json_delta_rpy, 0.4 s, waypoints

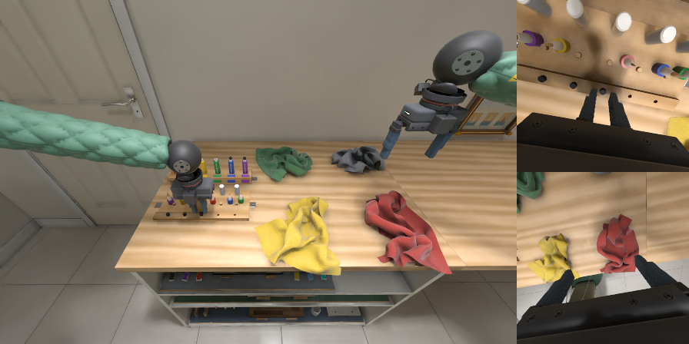R 536 -400 260, 0 0 -100, 0 -100 0, 110. L 546 175 44, 0 0 -100, -3 -100 0, 22. Base. Camera 145 -5 532, 77 -2 -64, -3 -100 0

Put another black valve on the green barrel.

{"right": {"position": {"x": 0.4, "y": 0.2, "z": -0.2}}, "left": {"position": {"x": -1.6, "y": 0.5, "z": -18.1}, "rotation": {"roll": -0.1, "pitch": -0.1, "yaw": 0.0}}}
